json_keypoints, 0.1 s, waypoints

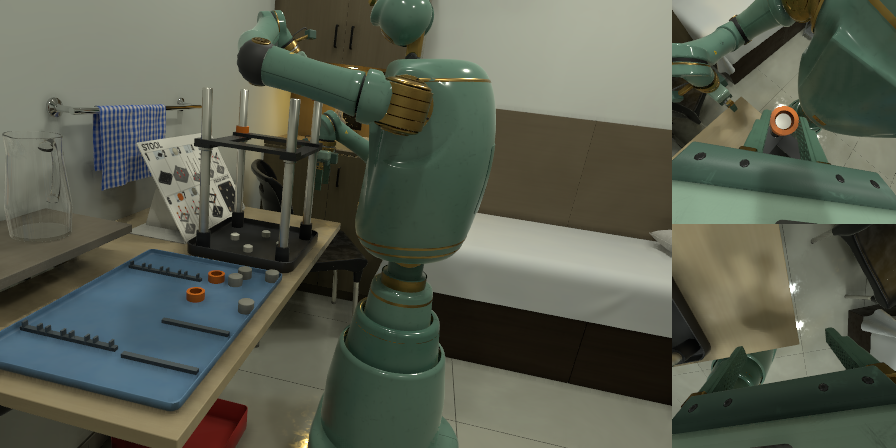R 330 -347 899, 0 0 -100, 0 -100 0, 110. L 322 -102 1205, -59 -33 -74, -49 87 0, 36. Base. Camera 24 1171 1231, 15 -94 -29, -98 -19 11
{"right": {"points": [330.3, -347.7, 1019.0, 330.2, -282.4, 899.2, 330.4, -412.4, 898.8]}, "left": {"points": [392.8, -63.4, 1293.5, 308.6, -77.9, 1204.6, 335.9, -127.0, 1204.6]}, "base": [0.0, 0.0, 0.000]}

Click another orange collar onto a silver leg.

{"right": {"points": [330.8, -346.6, 1019.0, 330.8, -281.6, 899.1, 330.8, -411.6, 899.0]}, "left": {"points": [393.8, -63.7, 1267.4, 311.7, -81.4, 1178.5, 334.2, -122.0, 1177.9]}, "base": [0.3, -0.5, 0.000]}
